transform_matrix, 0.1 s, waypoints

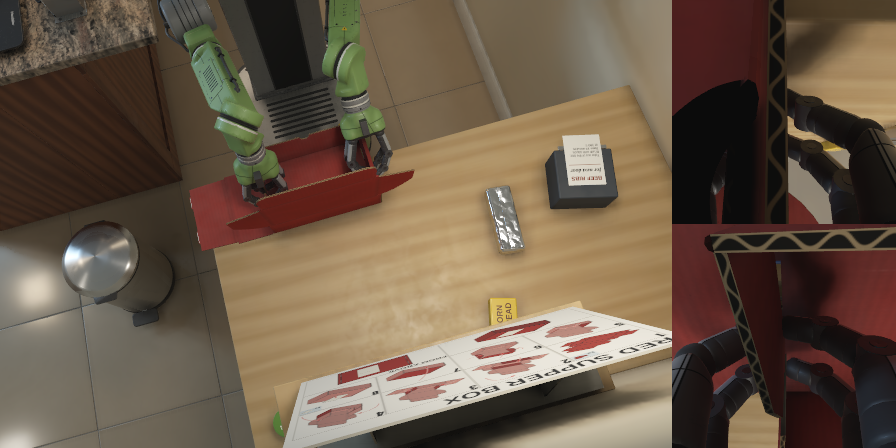R 561 -124 21, 24 -2 -97, 0 100 -2, 0, tips 19 -8 146, 18 5 138, -18 7 143, -18 -8 143. L 584 123 42, 70 5 -71, -3 100 4, 3, tips 19 1 144, 18 -18 142, -18 -18 144, -18 1 143. Base. Camera 1058 0 1253, -30 1 -95, 26 96 -8
right matrix: -0.971 0.002 0.240 0.561 -0.003 1.000 -0.021 -0.124 -0.240 -0.021 -0.971 0.021; gripper: 0.000; thumb: 0.019 -0.008 0.146; index: 0.018 0.005 0.138; middle: -0.018 0.007 0.143; ring: -0.018 -0.008 0.143
left matrix: -0.709 -0.026 0.705 0.584 0.011 0.999 0.048 0.123 -0.705 0.042 -0.708 0.042; gripper: 0.003; thumb: 0.019 0.001 0.144; index: 0.018 -0.018 0.142; middle: -0.018 -0.018 0.144; ring: -0.018 0.001 0.143
base: 0.000 0.000 0.000

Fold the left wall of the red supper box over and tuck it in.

right matrix: -0.972 -0.004 0.235 0.561 -0.004 1.000 0.001 -0.122 -0.235 0.000 -0.972 0.008; thumb: 0.019 0.017 0.133; index: 0.018 -0.024 0.117; middle: -0.018 0.002 0.140; ring: -0.018 -0.002 0.141
left matrix: -0.707 -0.057 0.705 0.584 0.004 0.996 0.085 0.120 -0.707 0.063 -0.704 0.027; gripper: 0.000; thumb: 0.019 -0.011 0.137; index: 0.018 -0.010 0.140; middle: -0.018 -0.004 0.139; ring: -0.018 -0.017 0.134
